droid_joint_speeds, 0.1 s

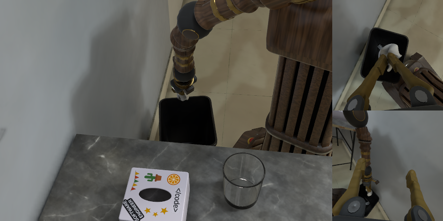R joints 102 49 37 133 -68 32 126, 375 -52 921, 40 89 -23, 91 -35 24, 100. L joints 58 -1 25 44 115 -6 26, 461 59 486, 31 -38 -87, -43 -87 23, 1. Torso joints 369. Camera -148 903 1462, 44 -53 -72, -81 -58 -7

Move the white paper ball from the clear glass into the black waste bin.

[-0.05, 0.00, 0.01, -0.03, -0.05, 0.01, 0.01, 0.00, -0.03, 0.00, 0.03, -0.04, -0.14, 0.02, 0.11, 1.00, -0.086]
